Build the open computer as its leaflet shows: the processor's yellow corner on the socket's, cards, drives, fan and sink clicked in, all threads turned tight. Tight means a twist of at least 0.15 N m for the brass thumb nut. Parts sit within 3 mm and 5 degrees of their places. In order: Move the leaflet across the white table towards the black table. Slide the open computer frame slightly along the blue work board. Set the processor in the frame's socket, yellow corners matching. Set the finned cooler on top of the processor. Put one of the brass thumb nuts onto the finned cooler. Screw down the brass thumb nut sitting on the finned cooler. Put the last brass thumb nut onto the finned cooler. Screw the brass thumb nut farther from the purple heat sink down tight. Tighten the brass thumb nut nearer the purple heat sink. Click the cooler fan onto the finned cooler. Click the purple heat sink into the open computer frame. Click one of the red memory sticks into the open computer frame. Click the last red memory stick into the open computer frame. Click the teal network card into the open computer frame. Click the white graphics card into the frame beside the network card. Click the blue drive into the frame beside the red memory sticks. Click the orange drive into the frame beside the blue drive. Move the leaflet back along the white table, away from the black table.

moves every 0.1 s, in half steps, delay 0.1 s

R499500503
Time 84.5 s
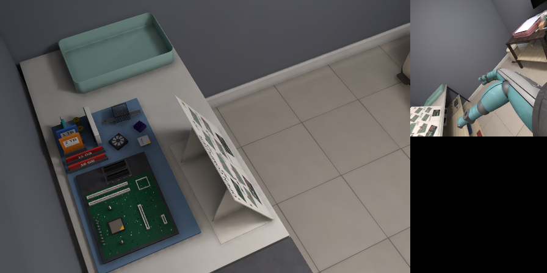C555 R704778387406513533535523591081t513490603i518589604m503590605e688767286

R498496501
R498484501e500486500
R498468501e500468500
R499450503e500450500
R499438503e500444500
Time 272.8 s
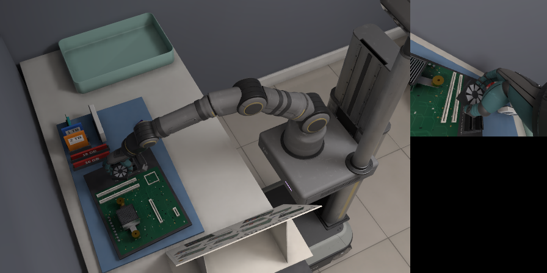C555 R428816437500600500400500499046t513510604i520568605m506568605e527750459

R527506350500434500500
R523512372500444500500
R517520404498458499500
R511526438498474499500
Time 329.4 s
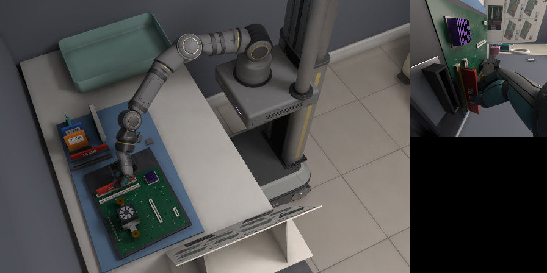C555 R421833438441574469546500411002t513532604i520546605m505546605e481774535

R500502500t504528486i497487494m499485492
R500508500t507541472i495479489m498478486
R500514500t508544466i494477487m498476483
R499520502
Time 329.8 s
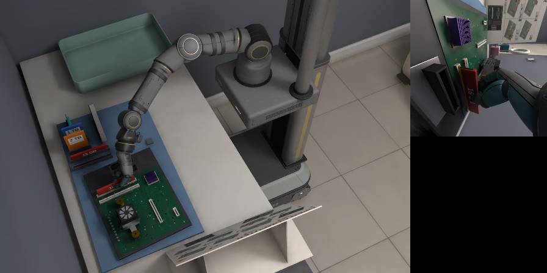C555 R421833438440574469546500411000t512533604i520545605m505545605e481774535

R499526502
R499530502
R499534502
R499534502
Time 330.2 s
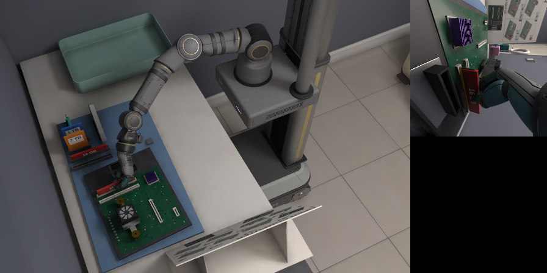C555 R421833438440573469545499411000t510533603i520545605m505546605e481775535

R497534503
hold
hold
hold
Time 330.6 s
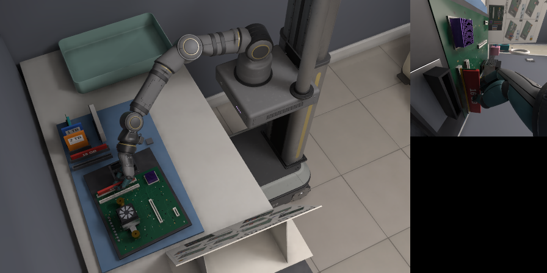C555 R422834438440573468545499411000t508535603i520546605m505548606e481776535

R494514506
R494502506
R494498506
hold
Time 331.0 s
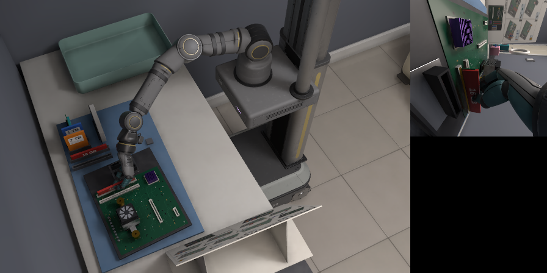C555 R422833438440574469546499411000t510535603i520546605m505548606e481775535

hold
R496504505
hold
hold
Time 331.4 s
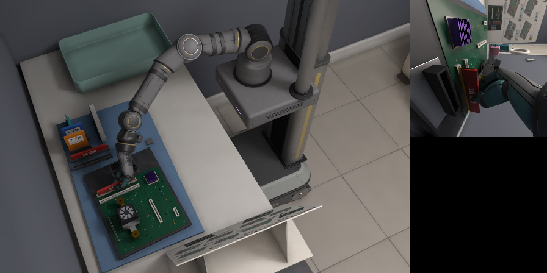C555 R421833438441574469546499411000t511535603i520546605m505548606e481775535

Rt504524488i497487495m499486493
Rt499500500i500499500m500499500
Rt500499500i500501500m499501500
Rt500499500i500501500m499502500
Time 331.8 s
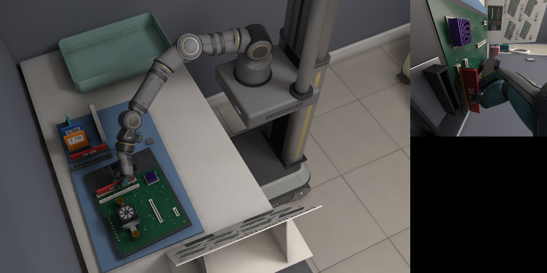C555 R421833438441574469546499411003t511532604i520547606m507548606e481775535

Rt500500499i500502499m499502499
Rt500499499i500502499m500503499
Rt501497499i500504499m500504500
hold
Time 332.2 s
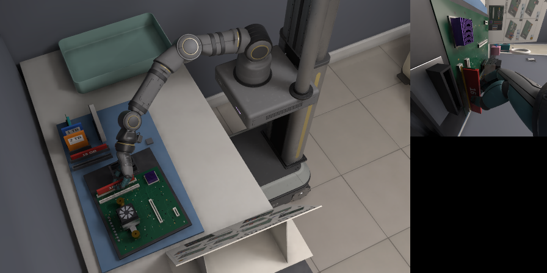C555 R421834439441574469546500411007t510531603i520550605m505551605e481775535

Rt501497500i500501500m500501500
Rt501498501i500500501
Rm500499500
R499496502m500499500
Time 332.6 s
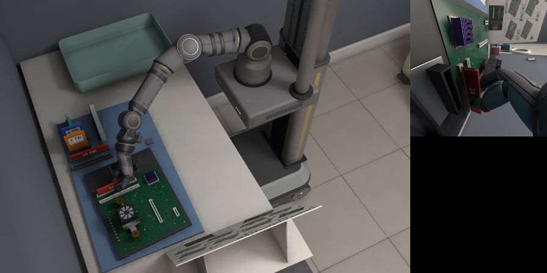C555 R421834439441574470546500411012t512527603i520552605m506553606e481775535

R499494502t501499501
hold
R502494501
R502494501
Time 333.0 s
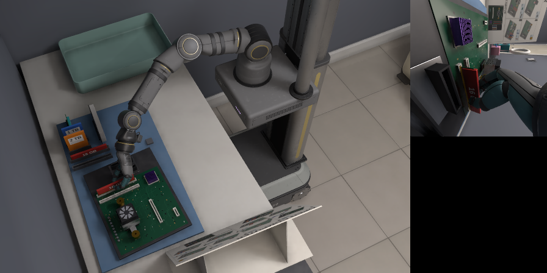C555 R421833439441574469546500411013t513527604i520552606m506552606e481774535

hold
R499496502
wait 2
Rt500505500i500494500m500494500
hold
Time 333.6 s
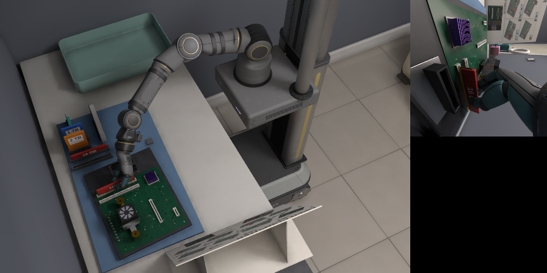C555 R421832439441574470546500411013t513526604i520552606m506552606e481774535

Rt500505500i500493500m500494500
Ri500494499m500494499
Rt500504499i499497499m500498499
Rt501511496i498495497m499496497
